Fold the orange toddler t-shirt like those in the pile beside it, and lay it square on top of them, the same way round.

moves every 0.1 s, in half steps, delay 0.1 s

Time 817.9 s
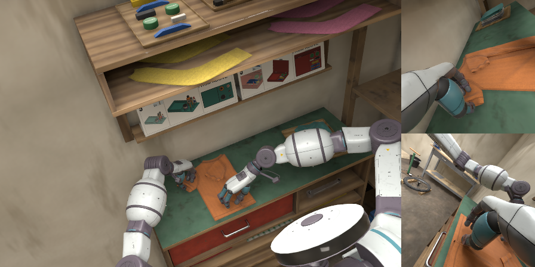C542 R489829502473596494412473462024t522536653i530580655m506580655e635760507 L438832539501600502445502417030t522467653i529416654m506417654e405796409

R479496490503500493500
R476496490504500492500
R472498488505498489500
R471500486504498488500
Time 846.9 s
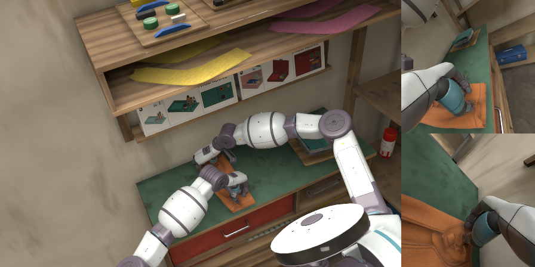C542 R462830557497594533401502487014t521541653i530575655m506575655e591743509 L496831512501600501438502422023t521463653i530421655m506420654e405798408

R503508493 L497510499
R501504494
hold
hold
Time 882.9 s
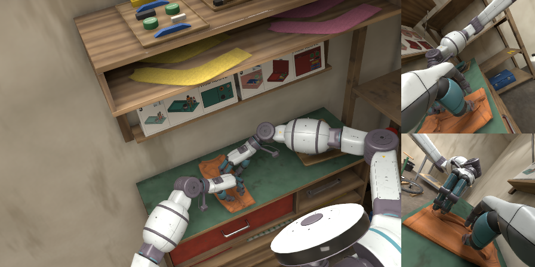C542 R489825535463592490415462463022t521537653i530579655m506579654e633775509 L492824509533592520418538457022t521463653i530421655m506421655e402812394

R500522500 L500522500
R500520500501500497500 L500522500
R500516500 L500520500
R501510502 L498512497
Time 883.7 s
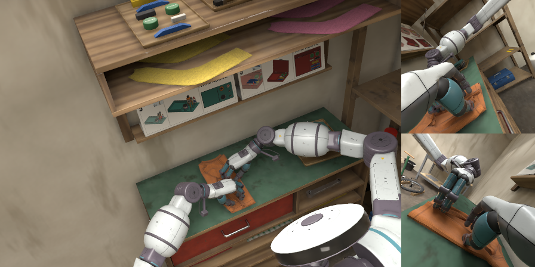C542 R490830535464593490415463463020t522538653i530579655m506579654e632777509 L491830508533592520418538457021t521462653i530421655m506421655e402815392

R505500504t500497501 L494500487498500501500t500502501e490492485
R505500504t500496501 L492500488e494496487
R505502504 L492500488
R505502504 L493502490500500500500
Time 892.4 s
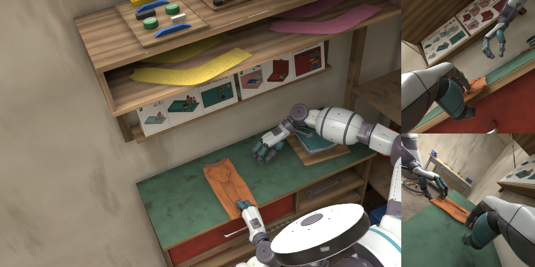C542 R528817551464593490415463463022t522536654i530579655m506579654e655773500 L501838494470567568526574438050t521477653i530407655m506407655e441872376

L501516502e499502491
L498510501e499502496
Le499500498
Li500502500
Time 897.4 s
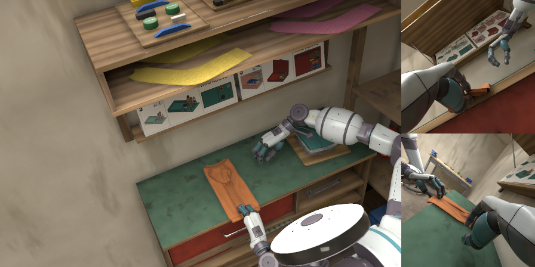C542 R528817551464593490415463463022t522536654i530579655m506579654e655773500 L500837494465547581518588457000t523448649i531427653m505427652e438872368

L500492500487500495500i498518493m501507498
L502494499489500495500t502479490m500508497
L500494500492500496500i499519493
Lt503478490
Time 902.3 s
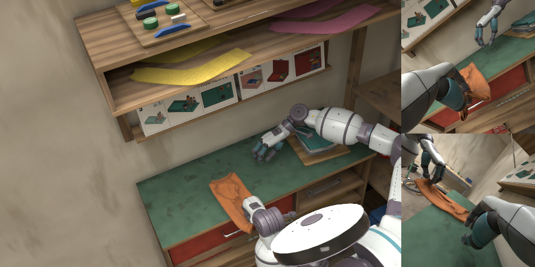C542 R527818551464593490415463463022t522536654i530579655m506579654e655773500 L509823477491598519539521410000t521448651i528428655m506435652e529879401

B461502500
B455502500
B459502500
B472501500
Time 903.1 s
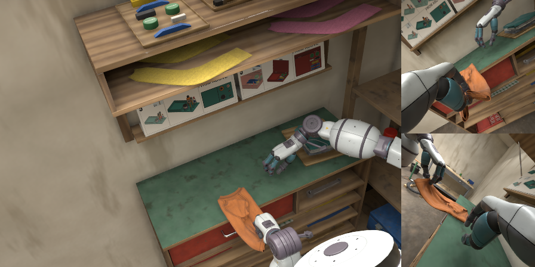C542 R536817531464593490415463463022t522536654i530579655m506579654e664773480 L518823457491598519539521410000t521448651i528428655m506435652e538879381

hold
hold
hold
hold
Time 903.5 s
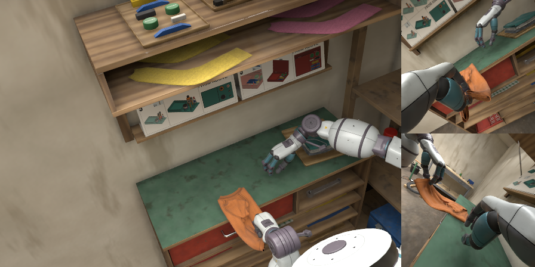C542 R536817531464593490415463463022t522536654i530579655m506579654e663773481 L517823457491598519539521410000t521448651i528428655m506435652e538879382

hold
hold
L498488501503500501500e491498508
L497478507507500503500e480496516
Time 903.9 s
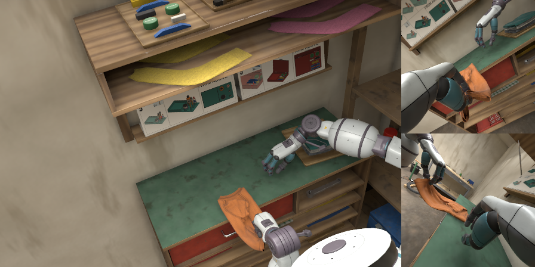C542 R536817531464593490415463463022t522536654i530579655m506579654e663773481 L517823458491598519539521410000t521448651i528428655m506435652e538879382

L495472511508500504500e473494524
L494470512508500504500e469492526
L490466514509500503500e460490527
L490464517512500504500e449490528
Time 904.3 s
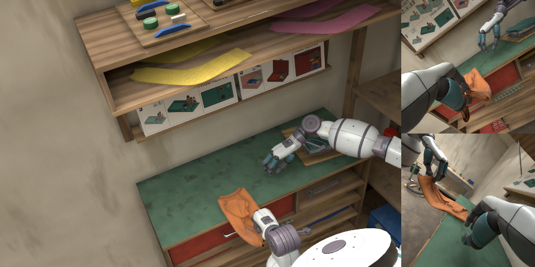C542 R536817531464593490415463463022t522536654i530579655m506579654e663773481 L516816460488596525538528412000t521448651i528428655m506435652e530877388

L489464520512500504500e439490528
L489466522511500505500e434488528
L487468524511500505500e431486526
L487470526512500504500e427486521
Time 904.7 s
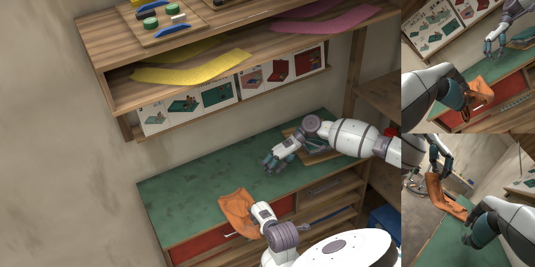C542 R536817531464593490415463463022t522536654i530579655m506579654e663773481 L514809464486594532538535414000t521448651i528428655m506435652e520875393

L485470527512500504500e426486520
L484474530511502505500e425484518
L484476533511502505500e425482515
L482478534509500503500e427480514
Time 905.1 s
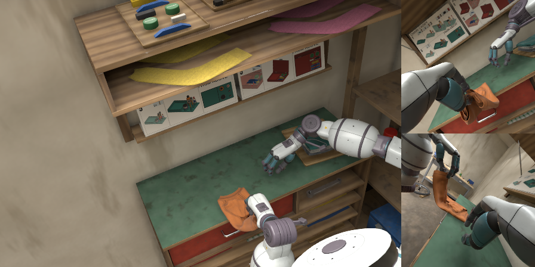C542 R536817531464593490415463463022t522536654i530579655m506579654e663773481 L510802472482590541535544418000t521448651i528428655m506435652e500870399

L482480534509500503500e429478510
L482482534509500503500e429478506
L482486534508500502500e433478502
L484490533507502503500e455486502
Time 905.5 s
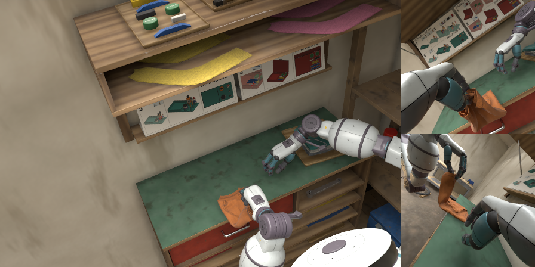C542 R536817531464593490415463463022t522536654i530579655m506579654e663773481 L506798480479586546535551421000t521448651i528428655m506435652e485865401

L486492529507502503500e478494500
L489494522506500501500e492498498
L495496513
hold
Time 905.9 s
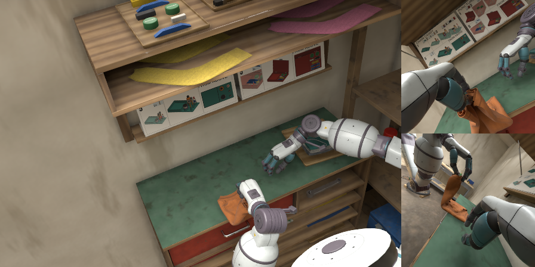C542 R536817531464593490415463463022t522536654i530579655m506579654e663773481 L503796485479584549534554423000t521448651i528428655m506435652e482864401

L500500500
hold
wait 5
Le463486499
Le427468500
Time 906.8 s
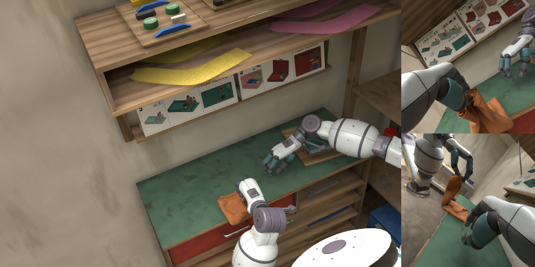C542 R536817531464593490415463463022t522536654i530579655m506579654e663773481 L503796486479584550534554423000t521448651i528428655m506435652e479863401

Le411458501
L500500500e413454501
Le417450499
Le421446498
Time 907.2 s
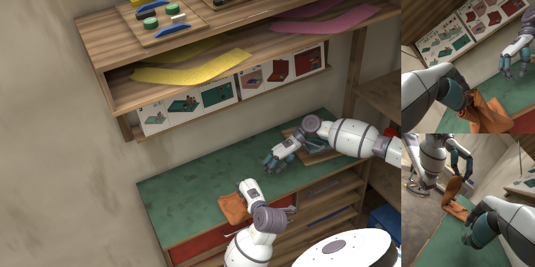C542 R536817531464593490415463463022t522536654i530579655m506579654e663773481 L503796486478584550534555423000t521448651i528428655m506435652e462854401

Le407432499
L497500499500500500500e416432497
Le430438497
Le434434497
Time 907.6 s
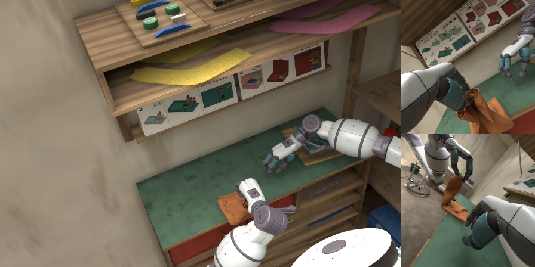C542 R536817531464593490415463463022t522536654i530579655m506579654e663773481 L503796486478584550534555423000t521448651i528428655m506435652e445839401

Le439432496
Le443430495
Le446428496
L500500500e452426497
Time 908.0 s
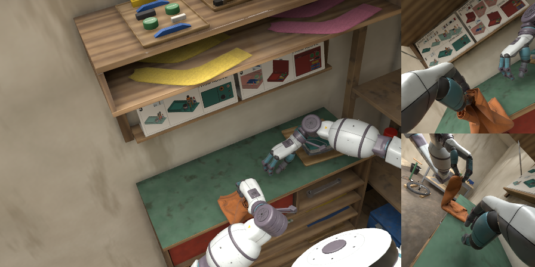C542 R536817531464593490415463463022t522536654i530579655m506579654e663773481 L503796486478584550534555424000t521448651i528428655m506435652e435828400

Le453424496
Le458420495
Le462420495
L502500499e467422494
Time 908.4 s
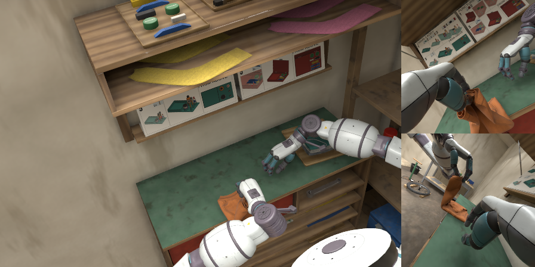C542 R536817531464593490415463463022t522536654i530579655m506579654e663773481 L503796486478584550534555424000t521448651i528428655m506435652e426811400

Le471422493
L500500500e477420494
Le478418493
Le480418492
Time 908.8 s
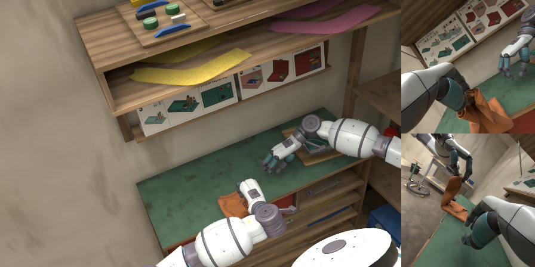C542 R536817531464593490415463463022t522536654i530579655m506579654e663773481 L503796486478583550534555424000t521448651i528428655m506435652e420794399

Le489438495
L499500498
hold
hold
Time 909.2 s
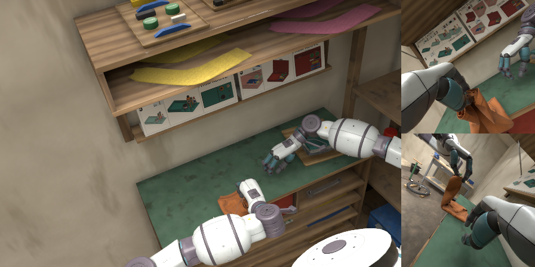C542 R536817531464593490415463463022t522536654i530579655m506579654e663773481 L503796486478584550534555424000t521448651i528428655m506435652e417782398

hold
hold
L496500508494500499500
L493500517489500495500
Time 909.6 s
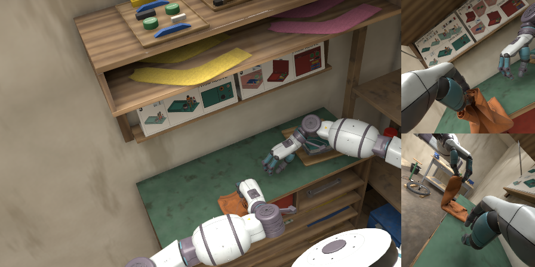C542 R536817531464593490415463463022t522536654i530579655m506579654e663773481 L503796486479585549534553423000t521448651i528428655m506435652e417782398

L491502523485500493500
L490504524483500493500
L488504525483500493500e502490503
L488506528482502491500
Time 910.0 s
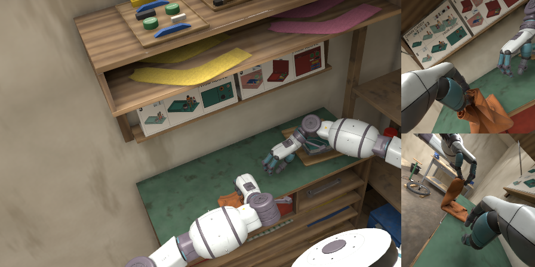C542 R536817531464593490415463463022t522536654i530579655m506579654e663773481 L501798491483591538537542417000t521448651i528428655m506435652e417781398

L486508529480500492500
L484510530479500490500
L486512532479500490500t504471487
L486512532478500489500
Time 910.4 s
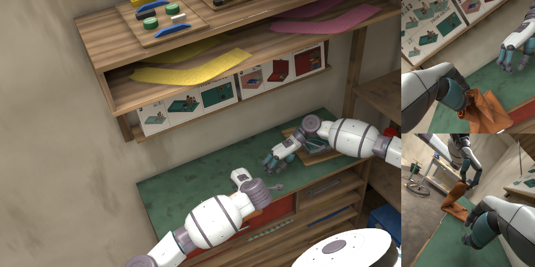C542 R536817531464593490415463463022t522536654i530579655m506579654e663773481 L498800497490597523539525411000t521448651i528428655m506435652e419781400

L487514531476500490500e510496515
L487516531477500491500i501525489e510494515
L486518529479500490500
L486520529479500490500m501507496
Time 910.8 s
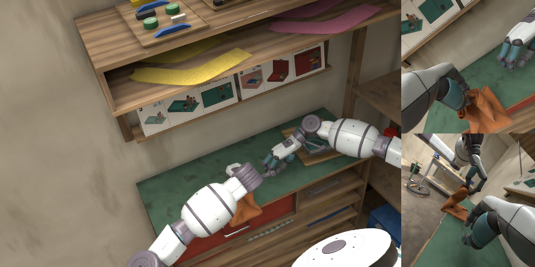C542 R536817531464593490415463463022t522536654i530579655m506579654e663773481 L496803502496600508540508409000t520448652i524428655m506435653e421780403

L487524526480500492500t505470486
L488526525482500491500
L490526524482500491500
L490526521483500493500
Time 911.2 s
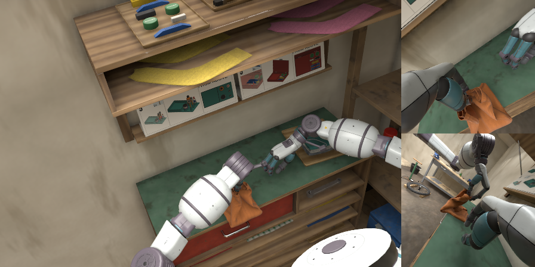C542 R536817531464593490415463463022t522536654i530579655m506579654e663773481 L493808507504600492539491408000t521448652i525428655m506435653e424782406

L491526518484498494500
L493524517485498493500
L493522515488500494500
L494518512491500497500e508500509
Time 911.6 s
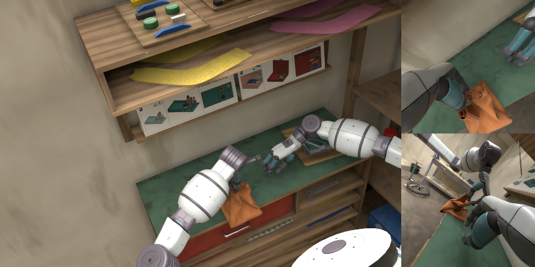C542 R536817531464593490415463463022t522536654i530579655m506579654e663773481 L492814511510597479539477411000t521448652i525428655m506435653e428785411

L497510507494500499500e507498507
Le501496502
hold
hold
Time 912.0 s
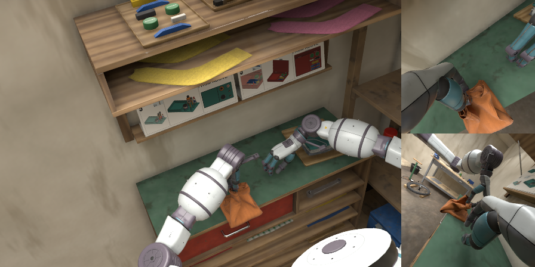C542 R536818531464593490415463463022t522536654i530579655m506579654e663773481 L491816512510597476539474411000t521448652i525428655m506435653e429784411

hold
hold
hold
L498502504496500498500
L495504511492500496500
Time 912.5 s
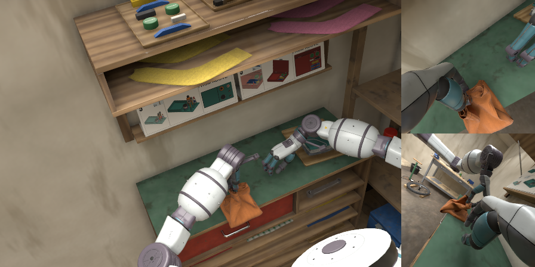C542 R536817531464593490415463463022t522536654i530579655m506579654e663773481 L491816512510597476539474411000t521448652i525428655m506435653e429784411

L495504513488500494500
L493506515487500495500
L491506516485500496500
L494508516484500494500
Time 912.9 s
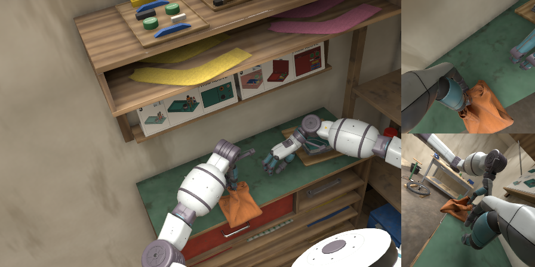C542 R536817531464593490415463463022t522536654i530579655m506579654e663773481 L490817514514594468537465414000t521449652i525428655m506435653e431784414

L494510516483500493500
L495512513483500493500
L493514515484500494500
L494514512484500494500
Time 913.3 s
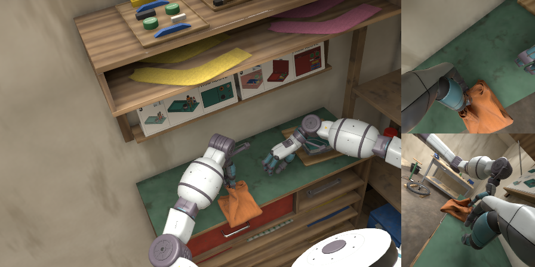C542 R536817531464593490415463463022t522536654i530579655m506579654e663773481 L489819517519588456535452420000t521449652i525428655m506435653e437784419

L495516511483500493500
L497516509485500493500
L497516507487500495500i504525490
L497516507487500495500
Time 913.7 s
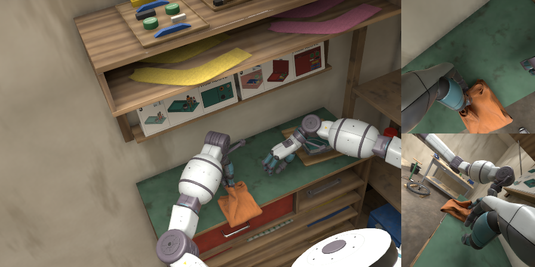C542 R536817531464593490415463463022t522536654i530579655m506579654e663773481 L488822518524580446532441426000t521449652i525428655m506435653e443785423

L498516504487500495500e519492514
L499514503491500497500e512484511
L499506503496500498500m500507497
hold
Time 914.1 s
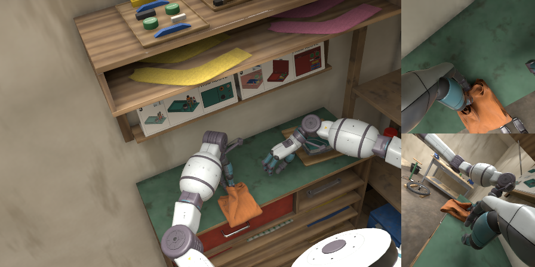C542 R536817531464593490415463463022t522536654i530579655m506579654e663773481 L488825519526575439530433432000t523449652i531429655m506435652e447783426

L499500498
hold
hold
hold
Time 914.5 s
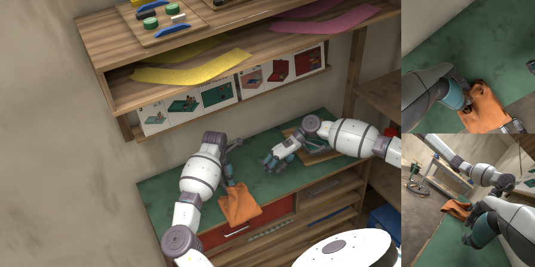C542 R536817531464593490415463463022t522536654i530579655m506579654e663773481 L488825519527575439530433431000t523449652i531429655m506436652e447783426

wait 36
L499498503504500502500t502473488i498522491m501504498
L501498504508500504500t500492495i498507496m500493500
L499498503513500505500t498516500i498488499m500484501
L498500501516500506500t498527502i498480500m500479502
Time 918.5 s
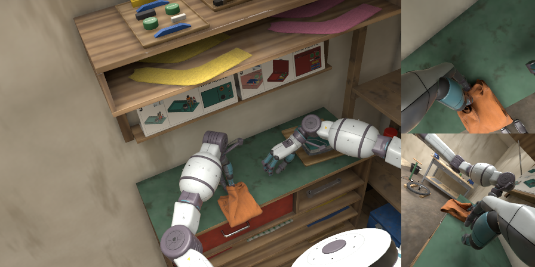C542 R536817531464593490415463463022t522536654i530579655m506579654e663773481 L488824520526577441531436430000t523449652i532429655m506435652e446783426

L500500500517500507500t499530502i499478500m500480502
L500500500521500510500t500517501i500487500m500486501
L501498502523500509500t500505500i500497500
L498498501523500509500
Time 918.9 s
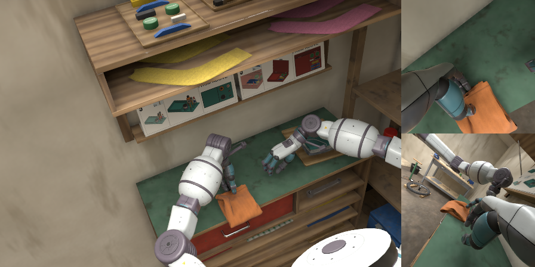C542 R536817531464593490415463463022t522536654i530579655m506579654e663773481 L488825520521586452534448422047t521476653i530408654m506411654e440784422

L500496500523500509500
L500498500523500509500t500499500e472494478
L501498502521500510500
L498496501521500510500
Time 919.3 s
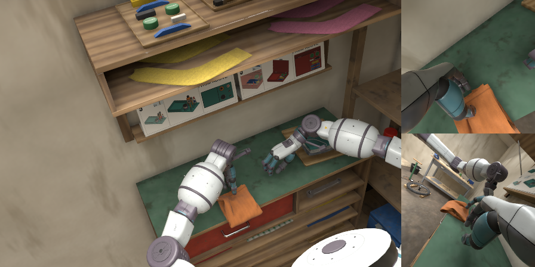C542 R536817531464593490415463463022t522536654i530579655m506579654e663773481 L487825521513594470537467413047t521476653i530409655m506408654e433784416

L498498501520500508500
L498498501517500507500
L499498503513500505500
L499498503511500505500
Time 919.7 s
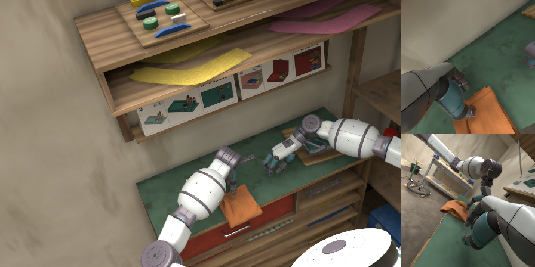C542 R536817531464593490415463463022t522536654i530579655m506579654e663773481 L487824522508598482539481410047t521475653i530409655m506408654e430785413

L498500504507500503500
hold
L498500504
hold
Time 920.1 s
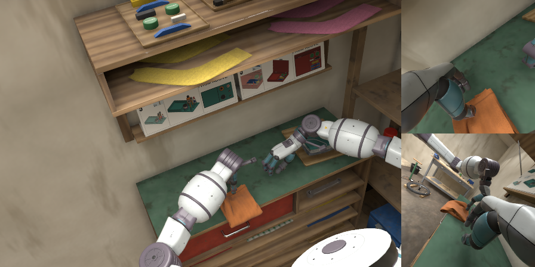C542 R536817531464593490415463463022t522536654i530579655m506579654e663773481 L486824523506599488539486409047t521475653i530409655m506408654e429785412

L500500500
hold
Rt500499500i500502500m500501500
R499496496502506503500t500495500i500505500m500505500 L499490498501502502500
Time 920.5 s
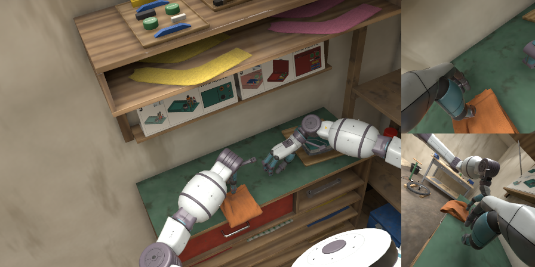C542 R536817531464593490415463463022t522536654i530579655m506579654e663773481 L486824523506599487539486409047t521475653i530409655m506408654e429785412

R499492488502512506500t500492500i500508500m500508500 L496482498503504501500
R500488486503514508500t500490500i500510500m500511500 L495474496506504501500
R499486484504516509500t500489499i500511500m500511500 L495472493506504501500
R496486481502516511500t500488499i500511500m500511500 L494470495504506502500
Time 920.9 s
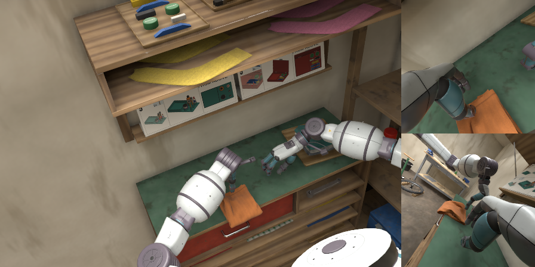C542 R535816529459591495414460469040t522528654i530588655m505589654e668773478 L485820523505599490537489408047t521475653i530409655m506408654e428784411

R498486480502518511500t500488500i500511500m500511500 L490472492504506502500
R495488479504518512500t500488500i500511500m500511500 L487474492506506501500
R493486476504520512500t500491500i500509500m500509500 L485476489506506501500
R492488474504520512500 L485476489507508503500e481488479
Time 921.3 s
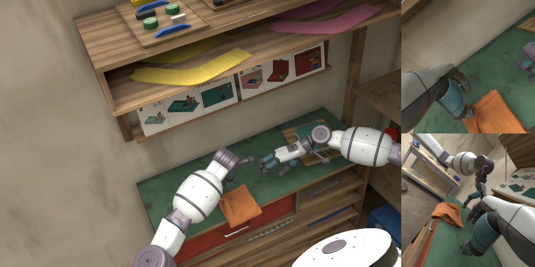C542 R534813525452588503414454480068t521514653i530602655m505602654e676774473 L483814521503600494533493406047t521475653i530409655m506408654e425782408

R492488474505522514500 L484480487507508503500e477490474
R492492471505522514500 L483484485508510502500e475496471
R490494468505522514500 L479488483509510503500
R486496466505524514500 L475488478512512504500
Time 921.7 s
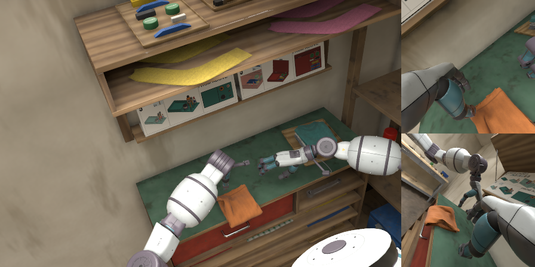C542 R532810519445582516417445494075t521510653i530606655m505606654e685773466 L479810518500600501526501403047t521475653i530409655m506408654e419781401

R486496466505524514500 L475488474511512502500
R487496470505518511500 L480492478508510502500
R491498480503512508500 L487496485506508501500
R491500484502508506500 L490500490504506502500
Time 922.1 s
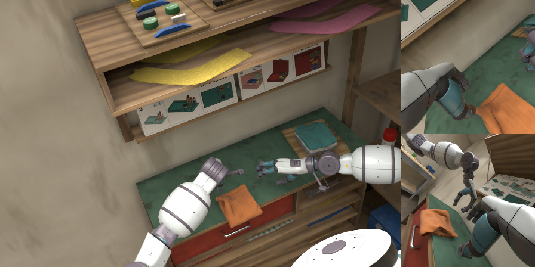C542 R529810513442577526421439505075t521510653i530606655m505606654e687764464 L474807514498600508518508402047t521475653i530409655m506408654e414782393

R488502482502506506500 L490498490504506502500
R489502484501508504500e476420504 L489498488506506501500
R494498485502510506500e474420501 L488496486506506501500
R496496483505514507500e487460499 L485494481506506501500
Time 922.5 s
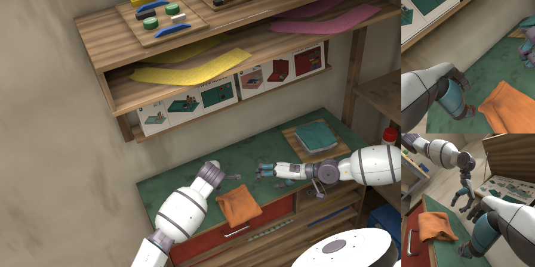C542 R527809510440574530424435508075t521510653i530606655m505606654e684753464 L473807512498599511514512402047t521475653i530409655m506408654e412783390

R492504478503516505500e495500503 L482496478507508503500
R490506478502516506500e493502507 L482496478508510502500
R483504468504520509500e479494515 L476498473509510503500
R475502457506524513500e470498523 L467496462512514504500
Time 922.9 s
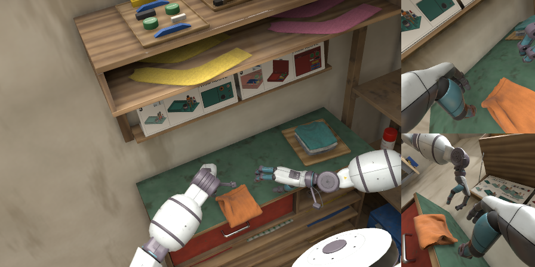C542 R525810506440570538430431515075t521510653i530606655m505606654e682749465 L469806508497598517508517402047t521475653i530409655m506408654e408784382

R471502447505528514500e458510534 L462494456514516503500
R471504447506528515500e449524542 L461496454514514503500
R473506451506528515500e434536548 L463496453512514504500
R474506455506528515500e429550552 L464500455512514504500
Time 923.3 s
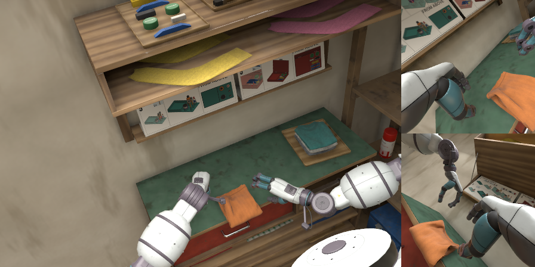C542 R519810496442562553442423526075t521510653i530606655m505606654e674750471 L461805498496596528496527404047t521475653i530409655m506408654e401786367

R475504457507528514500e421560555 L463500457511514502500
R476508458507528514500e408556554 L463500457511512502500
R477512460506526515500 L466496461511510502500
R476520461506524515500 L469502463508510502500
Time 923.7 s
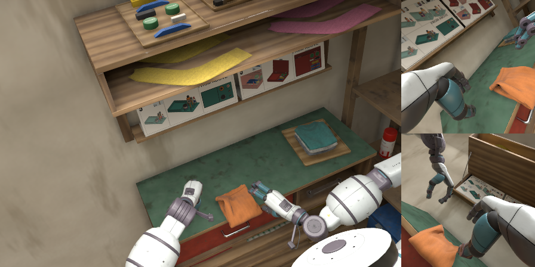C542 R514811486449553568458416534075t521510653i530606655m505606654e652764485 L452804488496593537486537408047t521475653i530409655m506408654e396787346

R477522463507522514500 L477502474506508501500
R479528466506522513500e403588528
R481530472505520511500e425600518 L499500498
R485530479504516509500e443600505
